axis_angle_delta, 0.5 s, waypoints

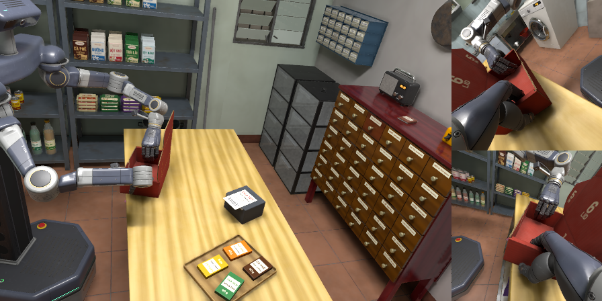R 511 -106 843, -31 13 -94, 5 99 12, 11, tips 17 34 123, 21 59 124, 4 61 125, -12 59 121, -29 63 109. L 511 122 854, 0 -2 -100, 2 100 -2, 7, tips 15 -35 125, 21 -57 126, 4 -56 126, -12 -56 122, -27 -55 109. Base. Camera 809 -1178 1727, 3 86 -51, 99 5 15

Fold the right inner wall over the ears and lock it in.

right position: -0.6 -0.3 0.1; rotation: -0.17 0.98 -0.04 5.9; gripper: 2.0; thumb: -0.2 -0.5 0.1; index: 0.0 0.4 0.1; middle: 0.0 0.4 0.0; ring: 0.0 0.5 0.1; little: 0.1 0.4 0.0
left position: 0.2 0.0 -0.1; rotation: -0.13 0.51 0.85 0.2; gripper: 0.0; thumb: 0.1 -0.4 -0.1; index: 0.0 0.2 0.0; middle: 0.0 0.1 0.0; ring: 0.0 0.1 0.0; little: 0.0 0.0 0.0
base: 0.0 0.0 0.0
